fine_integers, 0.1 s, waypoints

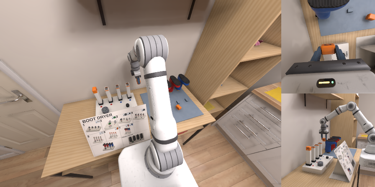R 635 -46 253, -1 -14 -99, -100 6 0, 45. Base. Head -17 47. Camera 0 127 792, 65 -20 -73, -29 -96 0
63478,-4626,25321,20737,-22122,1503,4473,0,0,0,-2965,8213

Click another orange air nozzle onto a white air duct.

63751,318,27293,20671,-22186,1423,3173,-72,-3,2,-2889,8212
